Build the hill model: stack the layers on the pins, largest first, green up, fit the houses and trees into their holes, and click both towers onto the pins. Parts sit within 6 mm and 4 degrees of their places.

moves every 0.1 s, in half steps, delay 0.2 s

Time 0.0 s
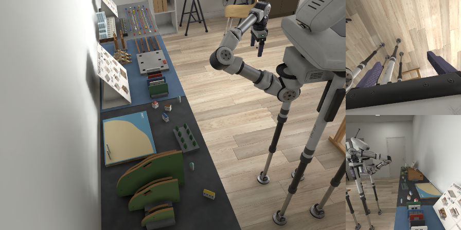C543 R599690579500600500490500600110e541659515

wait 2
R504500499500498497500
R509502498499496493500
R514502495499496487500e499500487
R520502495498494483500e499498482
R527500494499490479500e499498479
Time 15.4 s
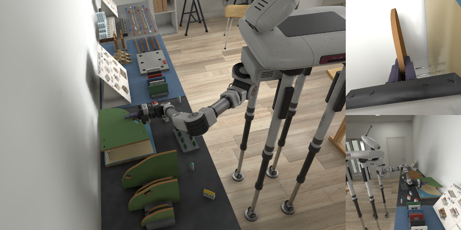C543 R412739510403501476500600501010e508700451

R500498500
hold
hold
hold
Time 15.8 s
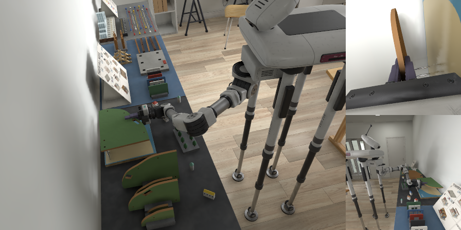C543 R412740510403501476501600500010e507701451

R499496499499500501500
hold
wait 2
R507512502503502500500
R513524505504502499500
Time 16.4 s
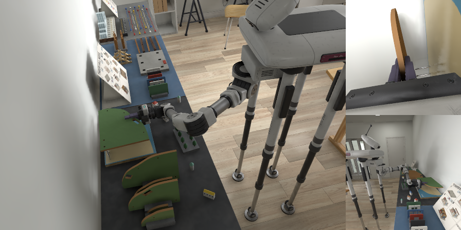C543 R412740510403500476500600500010e507701451

R511528503504502499500
R506522503
R501520499501500499500
R500520500
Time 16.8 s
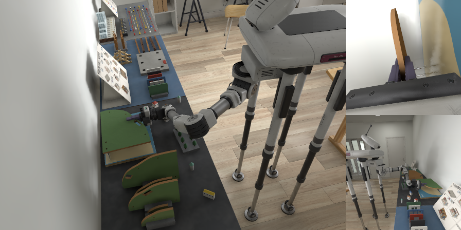C543 R414744510403502477501600503010e508703451

R500524500506500495500
R500522500506500495500
R500514500504500496500
hold
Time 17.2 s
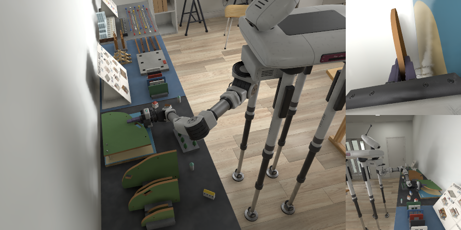C543 R414749510403505477503600505010e508706451

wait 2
R501500501500500500540
R501500501500500500540e496492504
R501500501500500500540e496492504
R501498501500500500540e499498501
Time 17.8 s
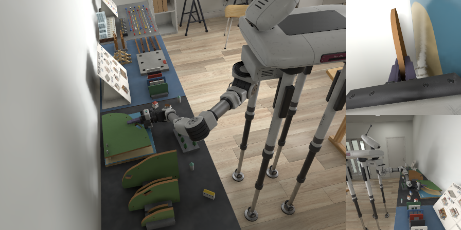C543 R414750510403506477505600507010e508707451

R501500499500500500540e501502499
R500500497500500500540
R500498500500500500540
R500498500500500500527
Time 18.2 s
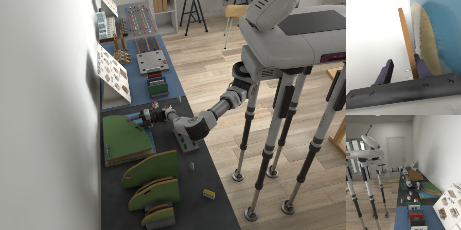C543 R414750510403506477505600507057e508706451

hold
hold
R507500502
R521500505
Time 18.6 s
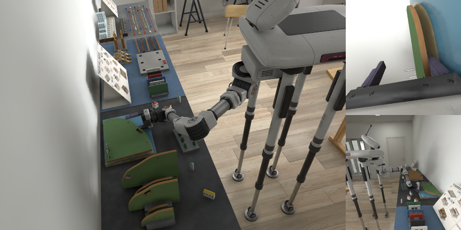C543 R414750510403506477505600507092e508706451

R541500509
R555500512
R562500514e507500493
R564500517
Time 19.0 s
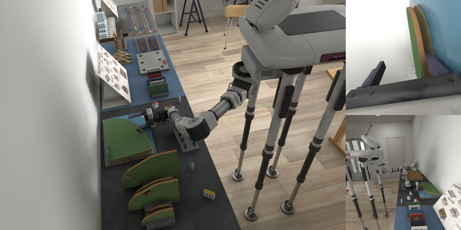C543 R419750511403506477505600507092e509707450

R556482514
R538454506501498499500
R518438484509492495460
R507446458516484488460e532472470
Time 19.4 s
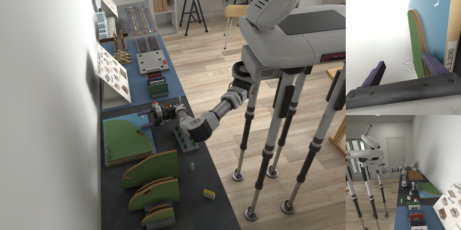C543 R431748514403506478505600507092e511707448

R505462438523480484460e541480468
R506474432526478481500e544488468
R504484431526476481500e542496469
R503484432526476481460e539496472
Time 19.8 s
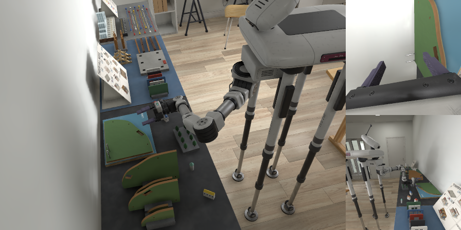C543 R433738505407518469512597520088e517702443

R503486432528476483468e539500475
R503484432528478483500e539500478
R504486434526478481500e535500479
R506486435526478481500e532498482
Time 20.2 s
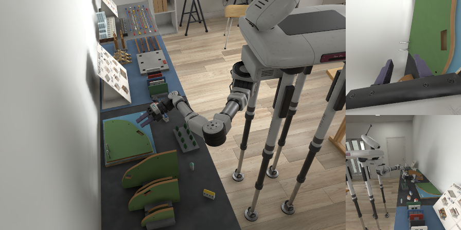C543 R434735492416537459520589540046e525701437

R507484434526476481500e529498484
R506484432526476481500e525498488
R506484435526476481500e520500490
R506486435526478481500e517498492
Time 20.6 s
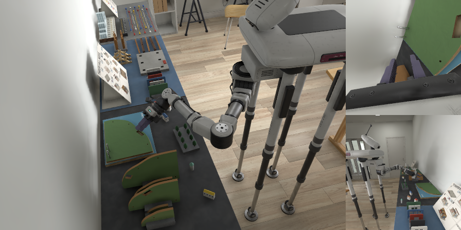C543 R435732478429555456523577559034e533701433

R505484438526478481500e513496493
R507484437526476481500e509496495
R507484437526476481500
R505484438526478481500
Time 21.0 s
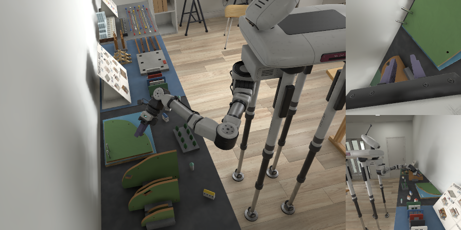C543 R436728465445572458522562576034e536700431

R505482438526478481500
R507482439526476481500
R507482439526476481500
R507482439525478483500
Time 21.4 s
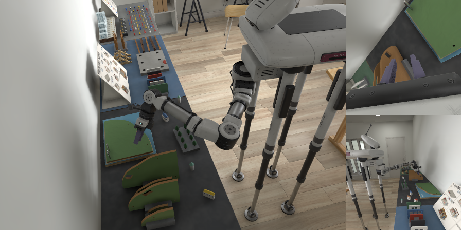C543 R437725453461585465515543589034e537700431

R507482439525478483500e487474507
R505480441526476481500e488456508
R507480442526476481500e485448511
R507480442526478481500e481444515
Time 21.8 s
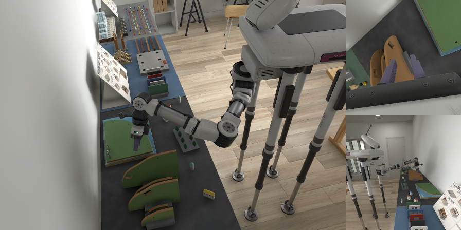C543 R439722440478595477505525597034e535697432

R507484442525478483500e478456517
R504486445523478484500e468472521
R503504456518482487500
R503524473510490491500
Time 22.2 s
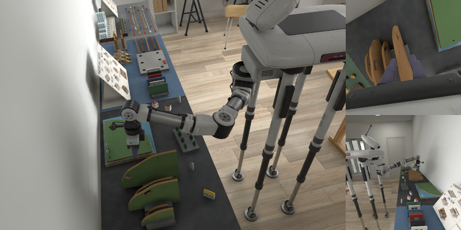C543 R440718429493599493491507599034e531687435

R502530487506496495500
R502518496
hold
hold
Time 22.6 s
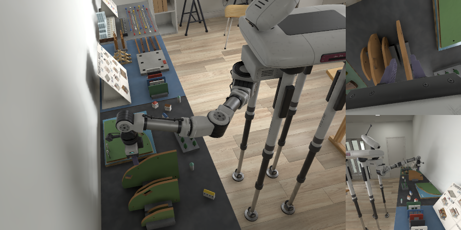C543 R440722424500600501485499599034e527688437

hold
R500520500500498503500
R499542501
R500556500
R499558501e505526493
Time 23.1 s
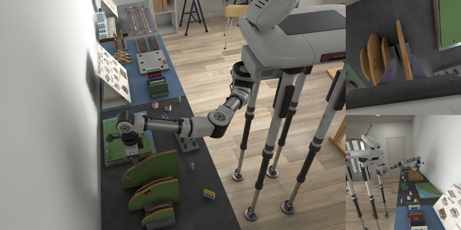C543 R440723424499600500485500599034e527689437

R500552500e510522493
R500546500
R500526500
hold
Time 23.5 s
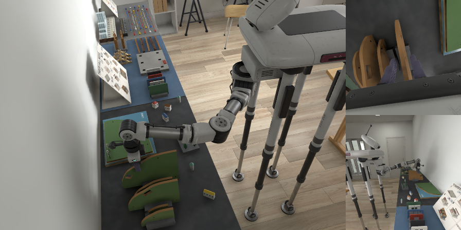C543 R440734424498600500484499599034e529695435

hold
R500500500500500500466
hold
hold
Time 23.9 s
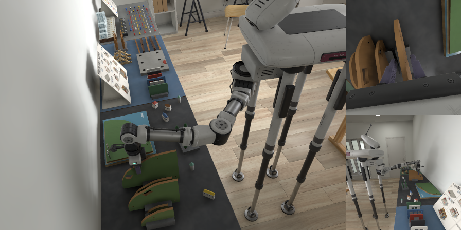C543 R440738424498600500484499599034e530697435

hold
hold
hold
R500494500
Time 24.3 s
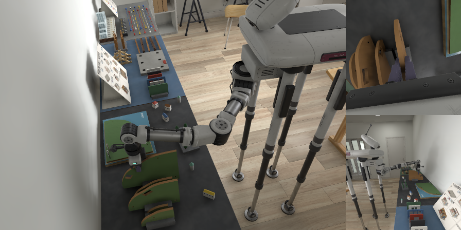C543 R440738424498600500484499599010e529697435

R500466500
R499434501
R497406506497502503500
R495396513493506504500e492442512
R489410526484512509500e504446507
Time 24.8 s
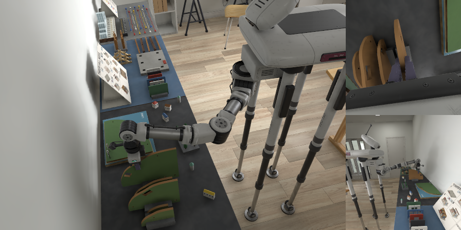C543 R440732424498600500484499599010e529694435

R484436542477518513500e514462501
R480462549472522517500e519482494
R480480549474522519500e522492491
R478492550474522519500e517494492
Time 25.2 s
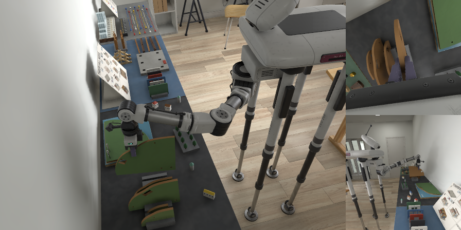C543 R438714429491599491492509599010e529684437

R479500552472522517500
R478506553472524517500
R478510553474524516500
R479512552474522516500
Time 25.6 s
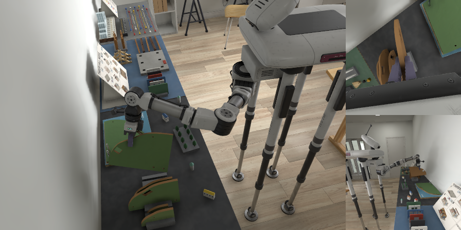C543 R434712439476593474504528596010e533683435

R481514553472522517500e504498499
R479516554474522519500
R478518553472522517500
R477520554472522517500
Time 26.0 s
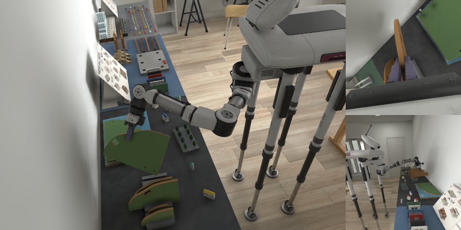C543 R429714450460583462514547587010e534683434

R478522556472522517500
R479522557472522517500e490502504
R479524557472524517500e483504508
R481524556471524519500e481506509
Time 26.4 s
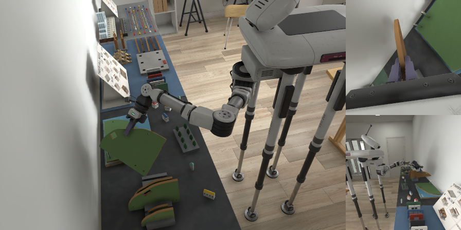C543 R425718461443569455520565574010e532685435

R481526556472522520500e477510510
R481526559474522519500
R481524559472522517500
R481526559472522517500
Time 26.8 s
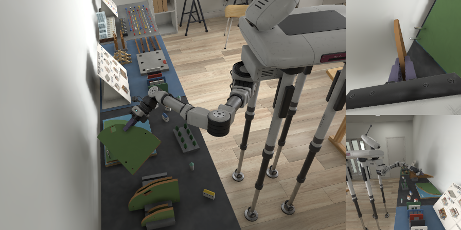C543 R421723472428551453520580556010e528686437

R481526559471522519500
R482526560471522519500e464514523
R482526560472522517500e462510527
R482526560472522517500
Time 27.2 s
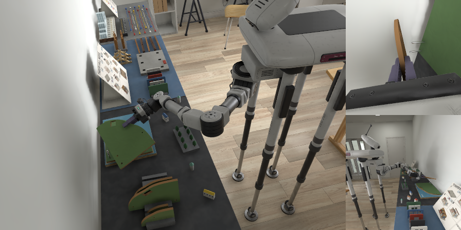C543 R417729484416532457517592536010e522690440

R482526560472522517500
R483526559472522517500
R485528555475520517500
R488534541481516512500e474520522
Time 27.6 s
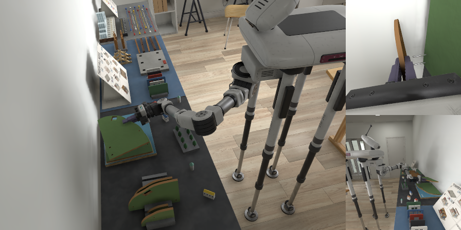C543 R413734496407513467509598516010e514693445

R495534527488510508500
R498522513
R500510506499502501500
hold
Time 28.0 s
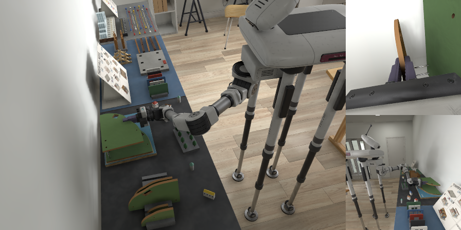C543 R411740505403501476500600502010e509698450

R500498497499500501500
hold
hold
R500510500500500497500
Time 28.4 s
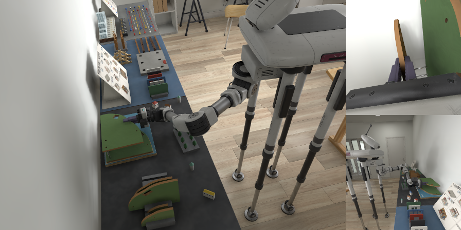C543 R411742506403500477500600501010e509699450

R499520499
R499522499500500497500
R500518500501502499500
R500514500
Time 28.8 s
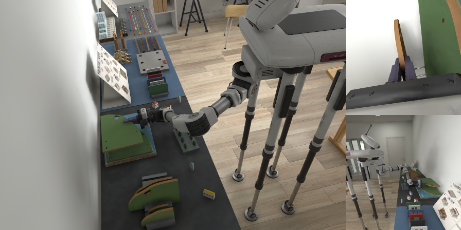C543 R410743505403501477501600501010e508700450

R501514499503500497500
R500512500504498496500
R500510500506500495500
hold
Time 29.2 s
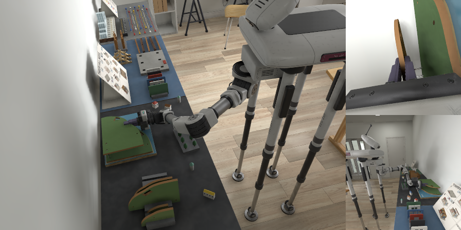C543 R410747505403503478502600503010e509702450

R501500499501500499500
hold
hold
hold
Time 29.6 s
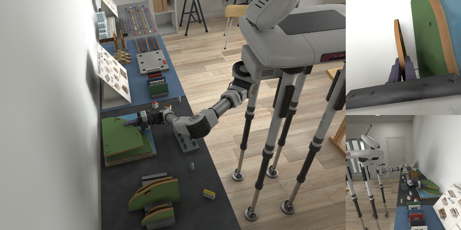C543 R410748505403506478505600506010e509702449

hold
hold
R500502500
hold
R500500500500498500500
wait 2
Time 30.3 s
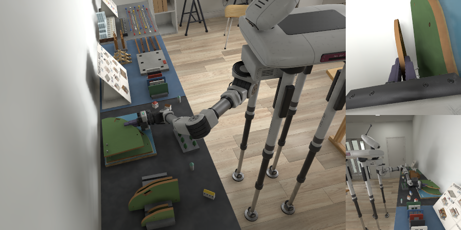C543 R410749505403506478505600506010e509703449

hold
R501500499500500500540
R501500499500500500540e497492503
R500500500499498501540e494496505
R500500500499498501540
R500498500500498500540
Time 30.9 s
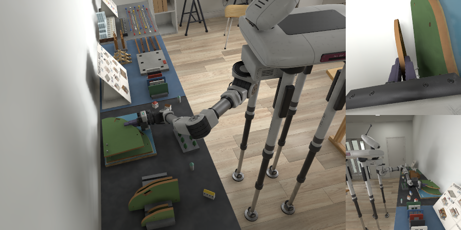C543 R410748505403506479505600506010e509702449

R500498500500500500540
R500500500500500500540
R500502500500500500536
hold
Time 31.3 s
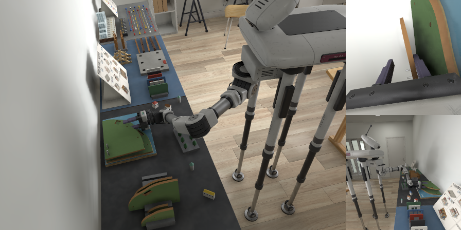C543 R410748505403506478505600506050e509702450

R500498500
hold
hold
R506500500
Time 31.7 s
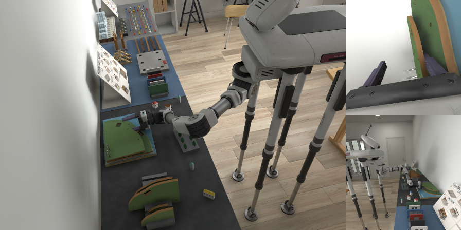C543 R410748505403506478505600506086e509702450

R517500504
R531500507
R542500510
R549500512e507496493
R552502512
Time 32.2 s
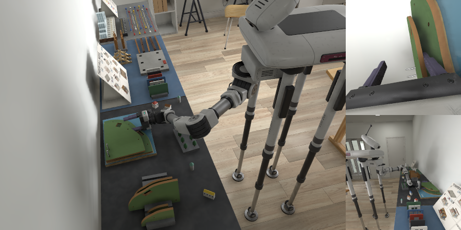C543 R413748506403506478505600506086e510702449

R545484508
R532456503
R529438481509496498460
R540446449521488494460e559464454
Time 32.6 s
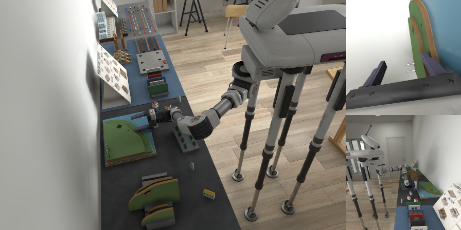C543 R423748508403506478505600506086e512702447

R551464420530484489460e581472447
R556478410533482489500e594482443
R555484409534482490460e601488448
R556486410534482490500e607488453
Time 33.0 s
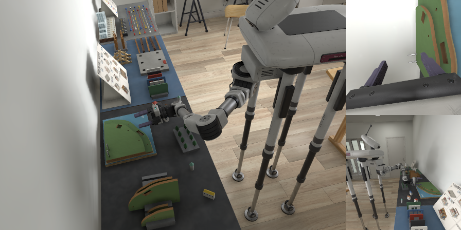C543 R431737499405513473509598519075e522695439

R556488410535482487500e615482457
R556488410535482487500e615480468
R556488410536482489500e618480478
R556488410534482490500e622480485
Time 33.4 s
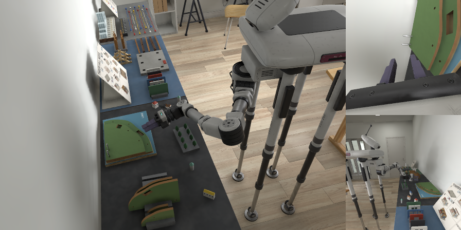C543 R442734481410528466512590542035e544692429

R555488412533482489500
R555486412535482487500
R556488413535482487500
R557486412534482490500e605464520
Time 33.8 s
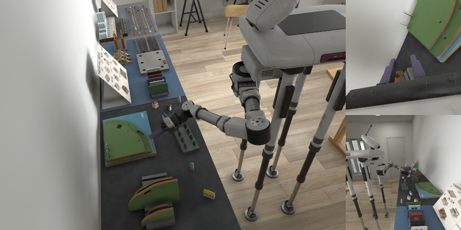C543 R454732463418544464512576564035e569687425

R559488413534482490500e595462527
R557486412535482487500
R557488415535482487500
R557486415535482487500
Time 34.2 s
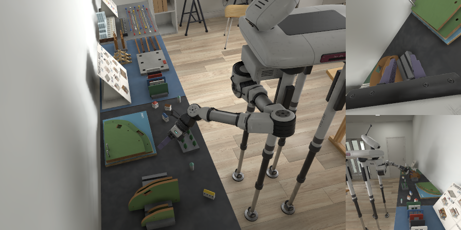C543 R465729445426558467508557582035e591681429

R557488417536482489500
R556486416536482489500
R557488417535482487500
R557486417535482487500
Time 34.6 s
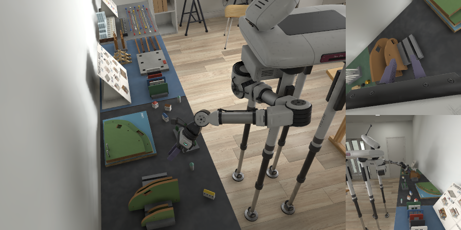C543 R477726428435572474501535594035e605675435

R554490420533482489500e513514502
R549494423533484489500e503512497
R532506438526486490500
R510522458516490494500
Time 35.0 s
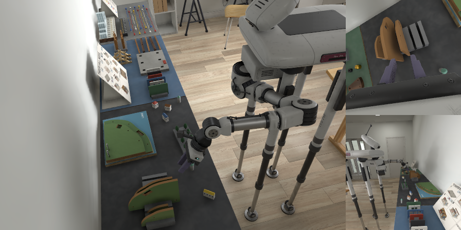C543 R488724411444582485491512599035e610677436

R495528480507496496500
R495518491
hold
R500500500
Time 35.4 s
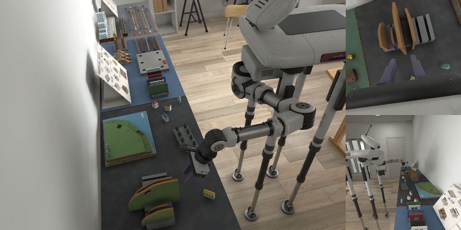C543 R491727402449586493485499599035e608680434

hold
R497502500
R489516500
R477532499499500501500
R472542499e475512488
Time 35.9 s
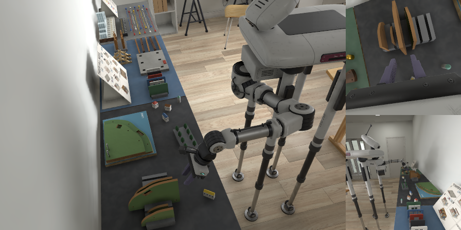C543 R491728401449586493485499599035e607681434

R472546496
R472546496
R473548495
R475542496
